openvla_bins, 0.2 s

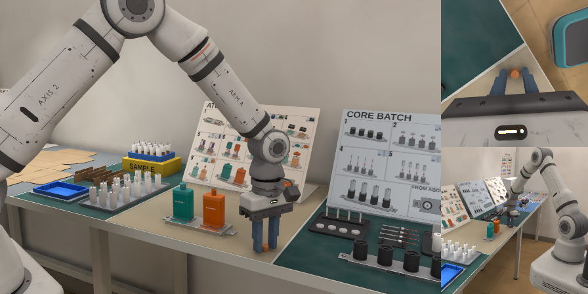R 98 213 862, -1 98 22, -85 11 -51, 29. Base. Camera 1208, 0 -98 -21

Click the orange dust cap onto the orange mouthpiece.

128 128 128 128 128 128 24 128 128 128
